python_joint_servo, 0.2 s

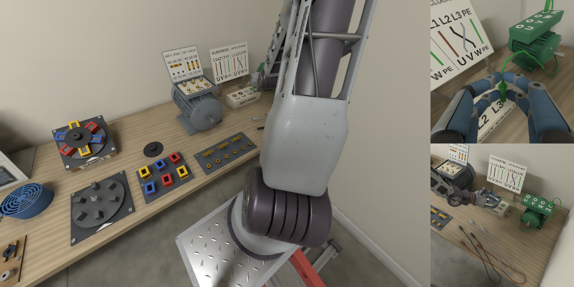R joints 45 34 119 -13 -34 106, 813 -462 123, 70 -51 -50, -65 -75 -14, 0, tips 18 -7 147, 18 9 147, -18 13 146, -18 -10 146. Torso joints 359. Base. Camera 293 148 525, 53 -35 -78, -55 -84 0
arm.servo_j([0.780, 0.596, 2.081, -0.235, -0.589, 1.855])
arm.gripper.move(0.000)
arm.move_thumb(0.018, -0.007, 0.147)
arm.move_index(0.018, 0.009, 0.147)
arm.move_middle(-0.018, 0.013, 0.146)
arm.move_ring(-0.018, -0.010, 0.146)
torso.move(0.359)
base.move(0.000, 0.000, 0.000)

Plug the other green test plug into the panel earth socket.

arm.servo_j([0.795, 0.662, 2.091, -0.258, -0.826, 1.785])
arm.move_thumb(0.019, 0.005, 0.141)
arm.move_index(0.018, -0.010, 0.139)
arm.move_middle(-0.018, -0.002, 0.140)
arm.move_ring(-0.018, 0.004, 0.140)
